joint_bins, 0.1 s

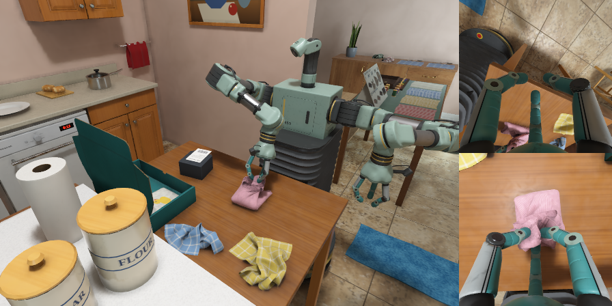R joints 118 7 -114 114 -115 80 25, 457 13 95, 35 -2 -94, -50 -85 -16, 17, tips 0 -18 146, 15 8 146, -13 8 146. L joints 107 77 -94 120 -123 123 61, 372 400 120, 0 0 -100, 51 86 0, 30, tips 0 23 146, 20 -12 146, -20 -12 147. Torso joints 253. Base. Camera 1215 463 710, -69 -53 -50, -61 80 -1

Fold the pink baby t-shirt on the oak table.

125 129 129 112 141 131 106 28 128 128 128 128 128 128 128 128 128 128 128 128 128 128 128 128 54 128 128 128 128 128 128 128 128 128 128 128 128 128
